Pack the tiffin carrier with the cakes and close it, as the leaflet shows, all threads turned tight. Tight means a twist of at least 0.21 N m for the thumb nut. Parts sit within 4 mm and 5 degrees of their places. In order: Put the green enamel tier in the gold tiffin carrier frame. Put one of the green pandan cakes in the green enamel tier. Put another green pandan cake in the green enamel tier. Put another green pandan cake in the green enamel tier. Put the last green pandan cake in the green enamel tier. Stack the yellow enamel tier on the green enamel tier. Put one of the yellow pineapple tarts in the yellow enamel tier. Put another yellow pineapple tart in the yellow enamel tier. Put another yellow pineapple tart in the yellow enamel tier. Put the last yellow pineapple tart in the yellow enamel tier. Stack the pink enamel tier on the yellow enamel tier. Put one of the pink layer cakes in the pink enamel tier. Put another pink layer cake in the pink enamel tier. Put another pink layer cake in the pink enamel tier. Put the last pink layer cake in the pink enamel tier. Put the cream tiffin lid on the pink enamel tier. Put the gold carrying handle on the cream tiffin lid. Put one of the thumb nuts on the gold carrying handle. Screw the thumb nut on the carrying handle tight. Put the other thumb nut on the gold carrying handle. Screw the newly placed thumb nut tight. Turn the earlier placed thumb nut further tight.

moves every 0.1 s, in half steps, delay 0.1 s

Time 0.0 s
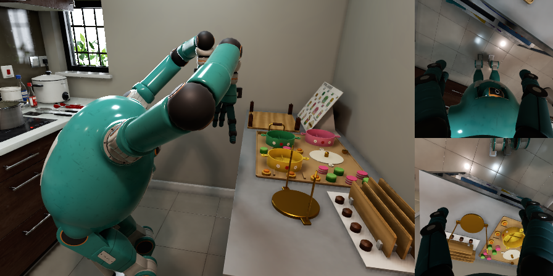C519 R515562441499600500475500597126t500425646i512574647m488574647e492526374 L497554513500600500526500403126t500575645i512426647m488426647e466516578

hold
R500494500 L498494499e507504500
R498478499501500498500e513502501 L497478498501500498500e516504500
R496462500e520494502 L497462498e518494497
R497450498499500497500e516480505 L497450498501500498500e513482494
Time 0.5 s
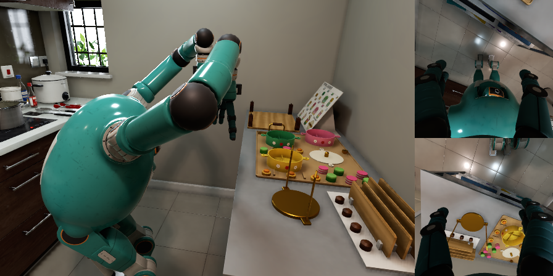C519 R514558441500600501475499597126t500425646i512574647m488574647e493526374 L496551513501600500526500403126t500575645i512426647m488426647e467517578

R497440498499500497500e511472509 L497440498e508476491
R497452501e506470506 L497452498e502474492
R497454501500500500500e500466504 L498456499501500498500e494468494
R500458500e493464503 L500458500e489466495
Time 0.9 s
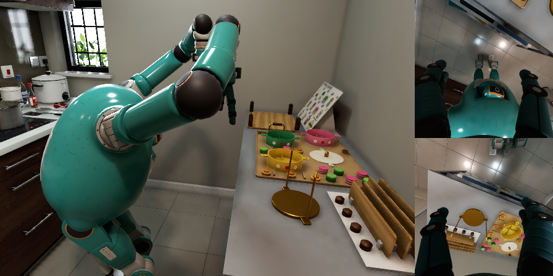C519 R513546441501600501475500597126t500425646i512574647m488574647e496521375 L495539513502600500526500403126t500575645i512426647m488426647e469511576

R498462499e493470503 L500462500e489468495
R500466500e497474505 L500468500e488474493
R504468500e496478507 L503468499e487478490
R506480501499500502500e497486510 L506480501499500502500e485484491
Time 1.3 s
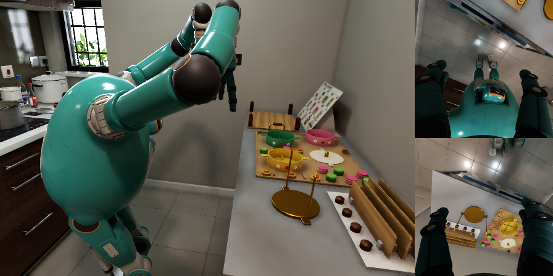C519 R513537441501600501475499597126t500425646i512574647m488574647e495514376 L495530513503600501526500404126t500575645i512426647m488426647e466504574

R508498502498500503500e499498509 L510498503498502503500e490498494
R508508502e503506507 L510510503498500503500e499508497
R506510501501500503500e505508503
L501500498500500500500
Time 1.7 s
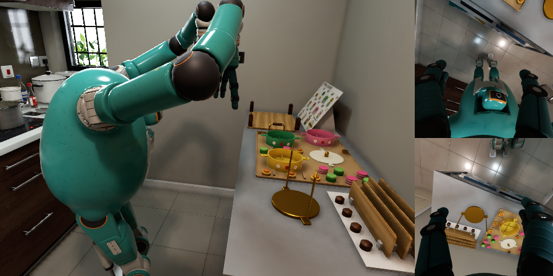C519 R515537441499600500475500597126t500425646i512574647m488574647e494512378 L497530514500600499526499404126t500575645i512426647m488426647e464503572

hold
hold
hold
hold
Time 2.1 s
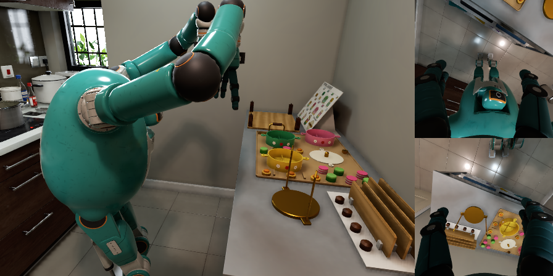C519 R515537441499600501475499597126t500425646i512574647m488574647e495513378 L497530513500600499526499403126t500575645i512426647m488426647e465503572

hold
hold
hold
hold
Lt500502499i500498499m500498499
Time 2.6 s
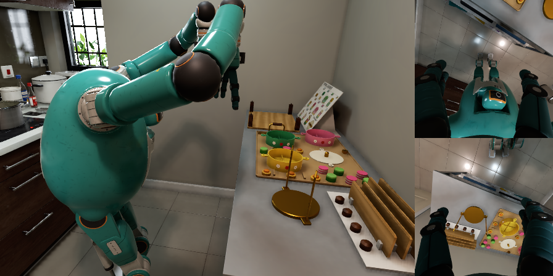C519 R515537441499600501475499597126t500425646i512574647m488574647e495513378 L497530513501600499526499403126t500575645i512426647m488426647e465503572

Lt500510494i500490495m500490495
Lt500519488i500480489m500480489
Lt500523483i500475484m500476484
Lt500518485i500480486m500480486
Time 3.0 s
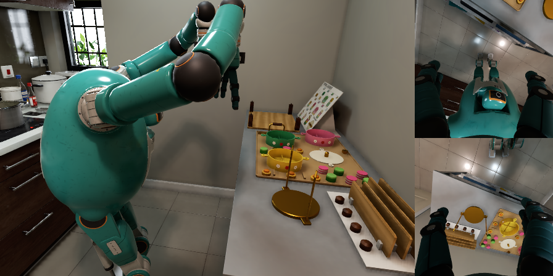C519 R515537441499600501475499597126t500425646i512574647m488574647e495513378 L497530513501600499526499403126t500588638i512413640m488413640e465503572

hold
hold
hold
R497500498 L498500503t500499501i500501500m500501500
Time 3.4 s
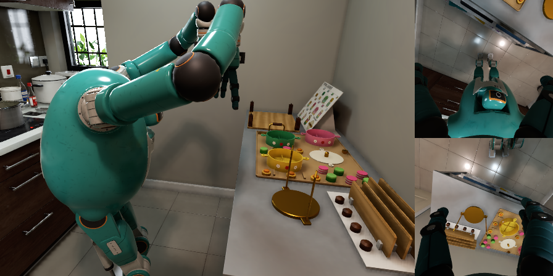C519 R515537441499600501475499597126t500425646i512574647m488574647e494513378 L497530513501600499526499403126t500601626i512398629m488398629e465503572

R486500485e484492483 L490512520500502500500t500495504i500506503m500506503e481494524
R476500469e467484466 L482526541e460488546
R465498458e451478454 L472540562500504500500t500495504i500506503m500506503e440486564
R459498452e447484452 L464548574500506500500t500496504i500504502m500504502e432498573
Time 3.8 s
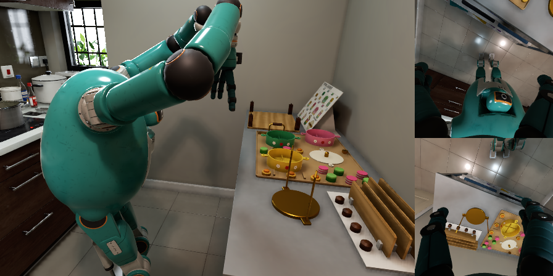C519 R511537437499600501475499597126t500425646i512574647m488574647e491511374 L494534519501600500525499403126t500597629i512405633m488405633e461502578

R458500449e449496453 L463552580499506502500e437518574
R462502451e453502458 L466554580499506502500t500500501e441532570
R469500458 L467554578502506501500t500498501i500504502m500504502e440534564
R473498467 L464554579500506500500t500498501i500501500m500501500e433536560
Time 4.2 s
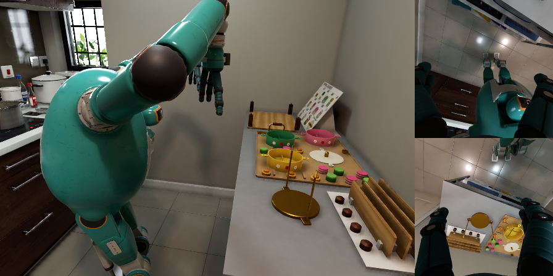C519 R502537426499600501475499597126t500425646i512574647m488574647e479510363 L487545537500600499520499402126t500595632i512408634m488408634e447505594

R485498482 L464552579499506502500e427532554
L466552580500506500500
R500500500 L466554580502508501500
L467552578500508500500
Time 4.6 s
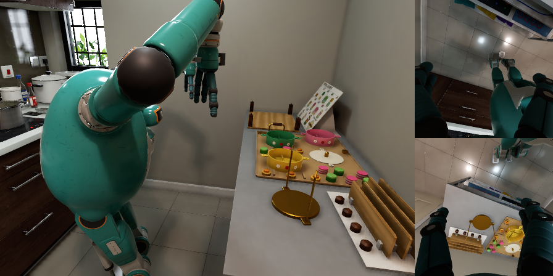C519 R500537423499600501475499597126t500425646i512574647m488574647e475511360 L479557555500600500515500401126t500593633i512410635m488410635e431512606

R500500500 L465552577500506500500
L464554579500504500500
L464554579500506500500
L467552578500506500500
